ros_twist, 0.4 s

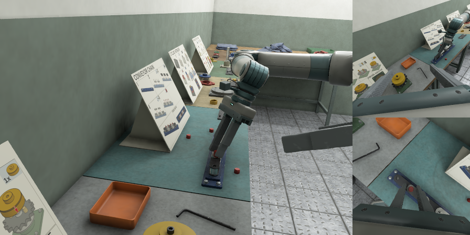R 544 6 70, 33 19 -92, 51 -86 0, 34. L 384 434 305, 77 -46 -44, -56 -82 -12, 128. Base. Camera 512 939 488, 17 -93 -32, -98 -19 6

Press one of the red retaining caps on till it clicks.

right_twist: {linear: {x: 0.006, y: -0.005, z: 0.035}, angular: {x: 0.00, y: 0.00, z: 0.00}}
right_gripper: {position: 0.034}
left_twist: {linear: {x: 0.000, y: 0.000, z: 0.000}, angular: {x: 0.00, y: 0.00, z: 0.00}}
left_gripper: {position: 0.128}
cmd_vel: {linear: {x: 0.000, y: 0.000}, angular: {z: 0.000}}
